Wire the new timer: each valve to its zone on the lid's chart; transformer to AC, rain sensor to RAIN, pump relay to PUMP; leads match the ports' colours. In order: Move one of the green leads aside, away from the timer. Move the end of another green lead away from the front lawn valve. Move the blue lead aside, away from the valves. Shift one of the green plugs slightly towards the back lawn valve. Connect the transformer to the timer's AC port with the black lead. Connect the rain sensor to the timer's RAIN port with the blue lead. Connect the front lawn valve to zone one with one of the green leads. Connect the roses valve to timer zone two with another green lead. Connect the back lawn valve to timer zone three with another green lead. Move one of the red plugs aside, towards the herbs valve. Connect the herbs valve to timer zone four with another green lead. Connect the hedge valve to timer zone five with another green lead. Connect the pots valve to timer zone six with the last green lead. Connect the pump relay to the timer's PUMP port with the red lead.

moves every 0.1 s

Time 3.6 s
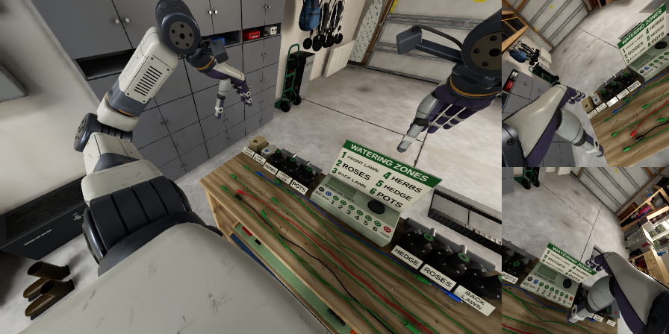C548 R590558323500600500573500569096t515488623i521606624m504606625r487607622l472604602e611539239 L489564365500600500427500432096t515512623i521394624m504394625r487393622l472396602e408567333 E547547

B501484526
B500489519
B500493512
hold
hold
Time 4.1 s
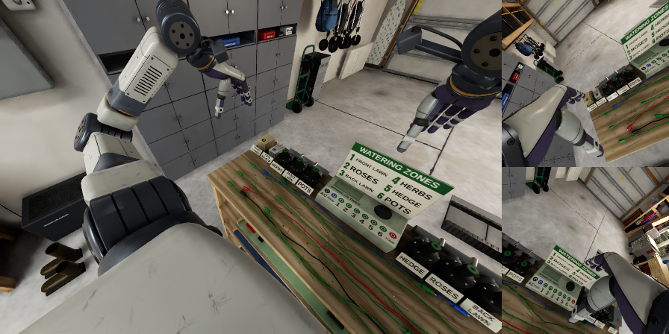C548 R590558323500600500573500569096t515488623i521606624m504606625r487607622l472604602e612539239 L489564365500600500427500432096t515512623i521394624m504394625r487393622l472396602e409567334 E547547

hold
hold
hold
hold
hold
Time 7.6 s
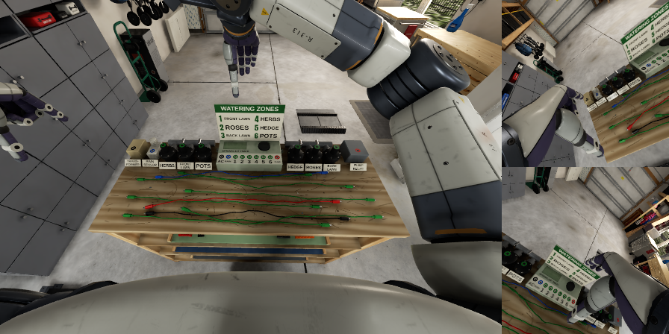C554 R492555359500600500500500600096t515488623i521606624m504601625r487604622l472604603e569537317 L393561314500600500500500400072t515512623i515395624m506457574r490460567l479462560e361565234 E500553

Ri495500500m502445462r502437467l506446496 Ll500499499
Rm502459456r503449447l507439468
Ri498500500m502482469r502477457l505461455
Rl501489465
Rm500499494r500500496l500501484
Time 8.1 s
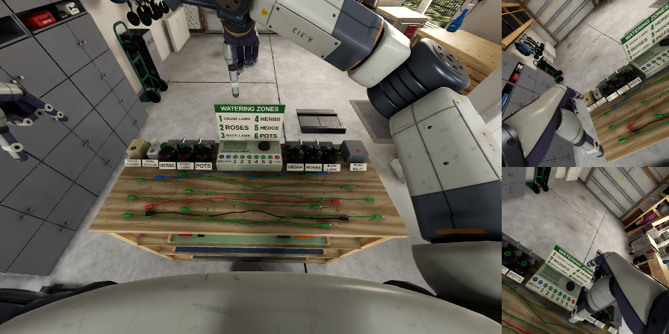C554 R492555359500600500500500600071t515488623i516605624m506544579r490540571l479538566e569537317 L393561314500600500500500400072t515512623i515395624m506457574r490460566l479461560e361565234 E500553

Rm500500495r500500498l500501494
Rr500501495l501500497
R498503499499500502500r500500498
R495507497496500505500r500500498
R492511494493500509500r500500499
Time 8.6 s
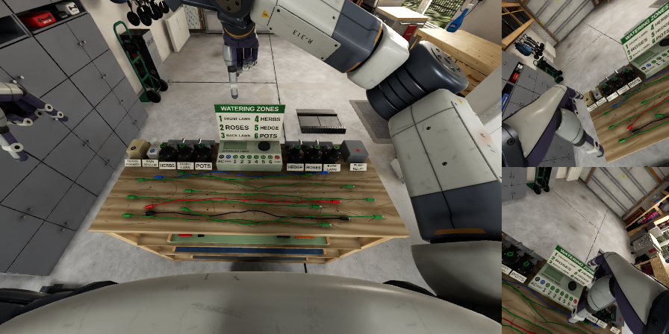C554 R491557358497600498500502600072t515488623i515605624m506544574r490540568l479539560e569538317 L393561314500600500500500400072t515512623i515395624m506457574r490460566l479461560e361565234 E500553

R489514492491500513500e507514501
R486516489488500517500e509518501
R484517486485501520500e512521500
R482517482482502524500e512527500
R481515479478504527500e514532499
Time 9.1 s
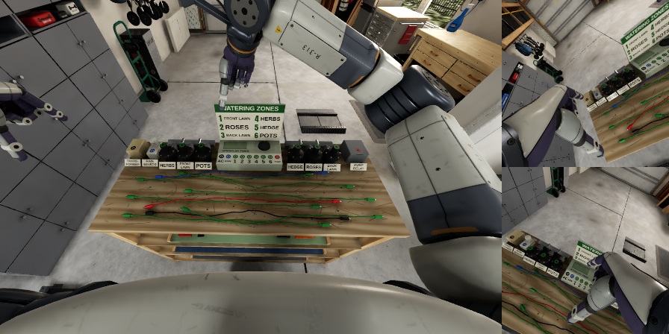C554 R483564351467591476497524597072t515488623i515606624m506544574r490540567l479539560e573548317 L393561314500600500500500400072t515512623i515395624m506457574r490460566l479461560e361565234 E500553

R482510477474506529500e515535497
R483505476471507531500e517540494
R486499476467509533500e519542491
R491492478462511534500e519545488
R497485483457513535500e520546484
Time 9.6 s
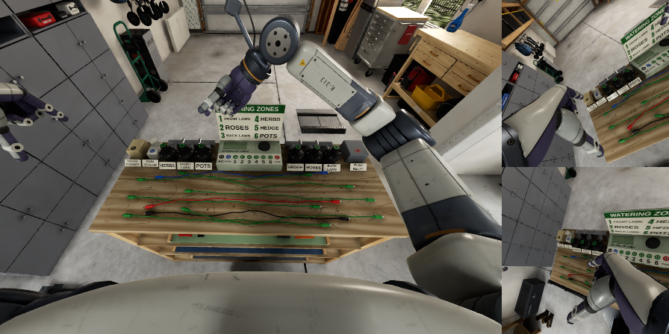C554 R473564338423537448484567573072t515488623i515606624m506544574r490540567l479539560e582568314 L393562314500600500500500400072t515512623i515395624m506457574r490460566l479461560e361565234 E500553

R505479489453514535500e521547480
R515476498449514535500e521546476
R525475507445514535500e522547471
R535478516443514534500e522544467
R545485524440513533500e523542462
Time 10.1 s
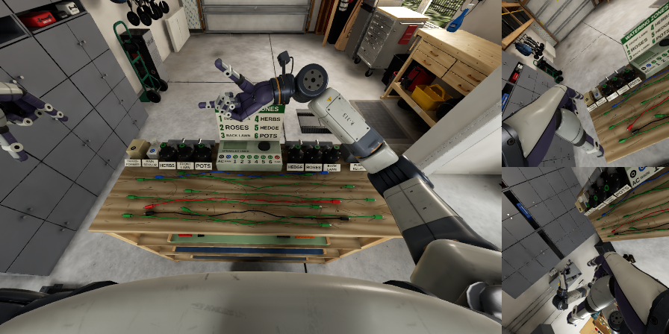C554 R482548339418447481445583507072t515488623i515606624m506544574r490540567l479539560e593591301 L393561314500600500500500400072t515512623i515395624m506457574r490460566l479461560e361565234 E500553

R555494531438511533500e523540458
R562505536436510534500e522536455
R567517537437509535500e522532452
R570530535436508535500e521527450
R572542532435507537500e520523448
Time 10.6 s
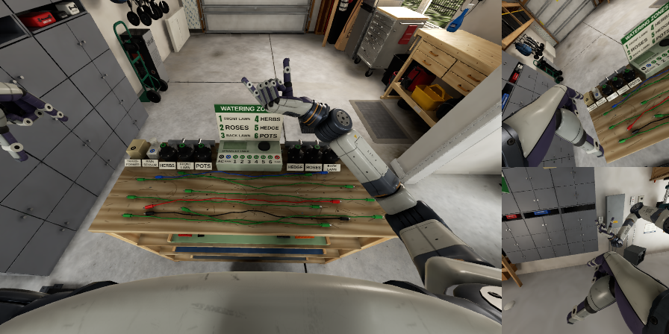C554 R515552360462438569409511460072t515488623i515606624m506544574r490540567l479539560e605608278 L393561314500600500500500400072t515512623i515395624m506457574r490460566l479461560e361565234 E500553

R572550526434507541500e518518449
R569558519435508544500
R564565508436508546500
R556568497440509545500
R550564488444511544500
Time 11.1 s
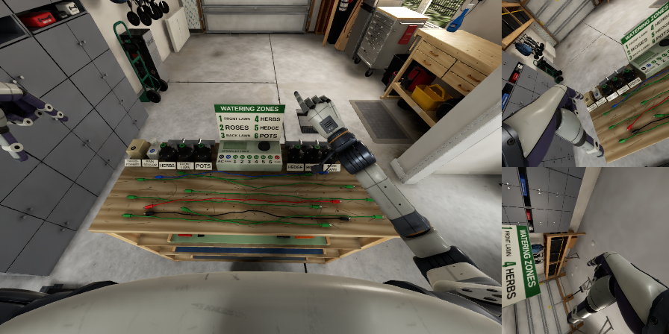C554 R550586369488527596438423514072t515488623i515606624m506544574r490540567l479539560e614613253 L393561314500600500500500400072t515512623i515395624m506457574r490460566l479461560e361565234 E500553

R546550482452514542500e508502463
R544537478459517539500e506501466
R541528476466518535500e504500470
R536524474470518532500e502499472
R532521473472518529500e502498475
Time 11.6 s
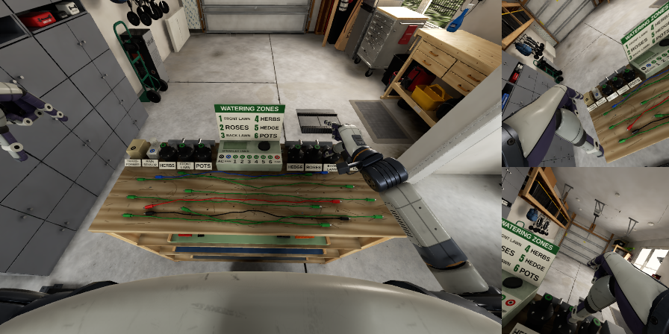C554 R569606357475571565498432573072t515488623i515606624m506544574r490540567l479539560e618613236 L393561314500600500500500400072t515512623i515395624m506457574r490460566l479461560e361565234 E500553

R527518472474517526500e502497478
R523516472477517523500e503497480
R519513473480516520500e503496482
R515511475483514517500e503496484
R512509478486512514500e502496487
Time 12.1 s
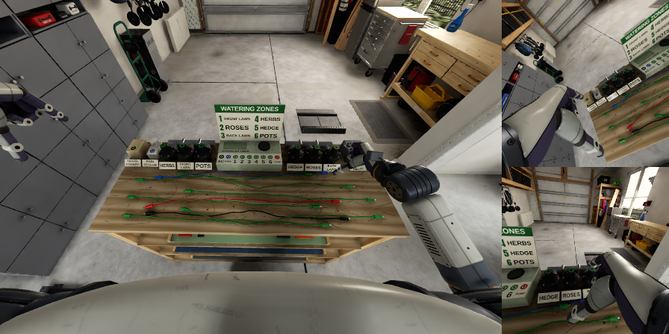C554 R582616341456579543546479586072t515488623i515606624m506544574r490540567l479539560e619611225 L393562314500600500500500400072t515512623i515395624m506457574r490460566l479461560e361565234 E500553

R509507481488510511500e502496490
R507505485490507508500
R505504489493505505500
R503503493496503503500
R502501497498502502500
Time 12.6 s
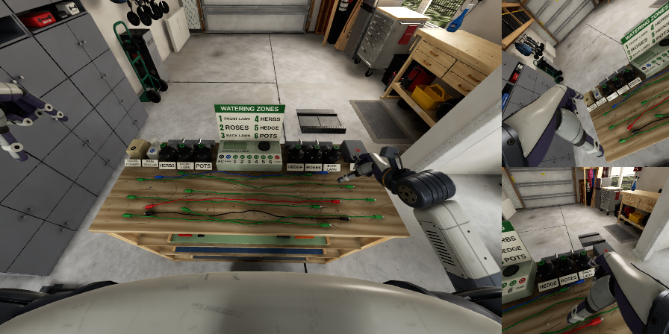C554 R585618333450579536558499581072t515488623i515606624m506544574r490540567l479539560e619610221 L393561314500600500500500400072t515512623i515395624m506457574r490460566l479461560e361565234 E500553

hold
hold
Rt500502501i500498501 L506498505500499498500t500498501i500502501
Rt500512501i500489501 L513496511501497497500t500488501i500511501
Ri500488501 L520501516502494494500i500512501
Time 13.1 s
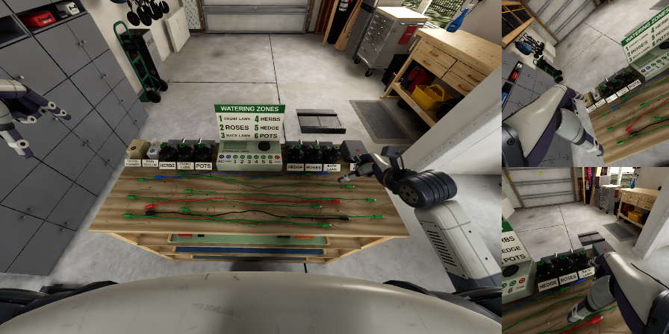C554 R585618333450579536559500581067t515490624i515601625m506544574r490540567l479539560e619610221 L395561316502600500502500400067t515510624i515399625m506457574r490460566l479461560e361562235 E500553

Rt500513501i500488499 L523509518503493492500t500487501i500512499
Ri500488489 L523520518503491490500i500512489
Rt500503498i500486483 L521528517504490489500t500497498i500514483
Rt500506493i501489485 L519535515504490488500t500494493i500511485
Rt500510485i501490492 L517537513504490488500t500490485i501510492
